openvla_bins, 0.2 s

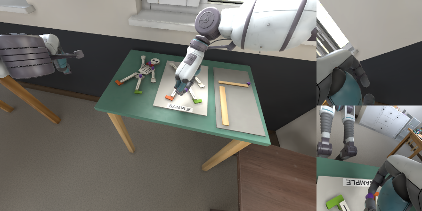R 114 -64 572, 1 60 80, -69 58 -42, 2, tips 24 41 133, 27 72 135, 9 55 82. L -371 -168 525, -21 24 95, 44 89 -12, 8, tips 25 -38 133, 26 -79 136, 9 -54 93. Base. Camera 476, 0 -59 -81

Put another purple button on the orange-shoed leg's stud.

98 112 139 128 144 150 1 128 128 128 128 128 128 128 128 128 128 128 128 128 128 128 19 128 128 128 128 128 128 128 128 128 128 128 128
